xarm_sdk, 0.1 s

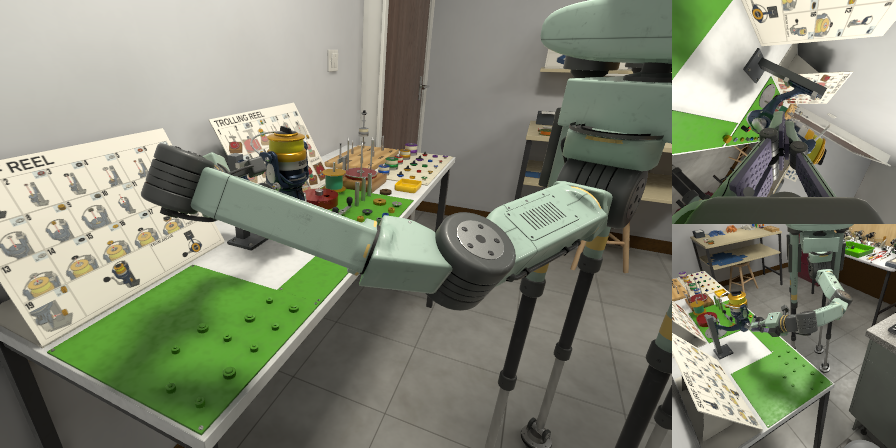R 753 -352 195, -49 -78 -38, 16 -51 84, 0. Base. Camera 938 326 431, -46 -79 -41, -87 50 1
arm.set_servo_cartesian([752.6, -352.0, 194.9, 114.1, 22.4, -22.5])
arm.set_gripper_position(0)
base.move(0.0, 0.0, 0.0)

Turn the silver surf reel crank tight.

arm.set_servo_cartesian([709.2, -312.9, 189.9, 113.8, 22.6, -22.8])
arm.set_gripper_position(2)
base.move(0.1, 0.0, 0.0)
